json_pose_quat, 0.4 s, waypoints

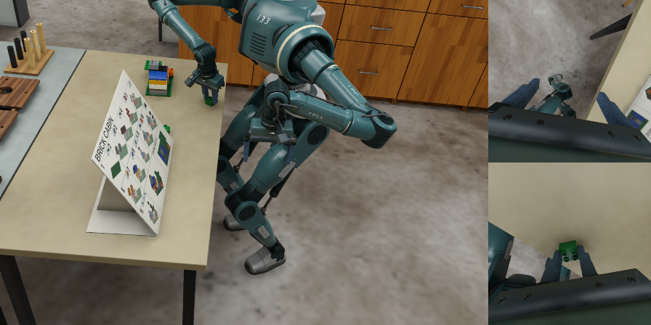R 209 -109 783, -20 -11 -97, 53 -85 -1, 31. L 249 419 924, -1 0 -100, 92 -40 -1, 110. Base. Camera 819 1332 1802, -37 -67 -64, -91 40 10
{"right": {"position": [0.209, -0.109, 0.783], "rotation": [0.025, 0.954, 0.277, -0.110], "gripper": 0.031}, "left": {"position": [0.249, 0.419, 0.924], "rotation": [0.003, -0.836, -0.548, 0.002], "gripper": 0.110}, "base": [0.000, 0.000, 0.000]}

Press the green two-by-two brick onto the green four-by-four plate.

{"right": {"position": [0.215, -0.120, 0.825], "rotation": [0.027, 0.949, 0.295, -0.109], "gripper": 0.021}}
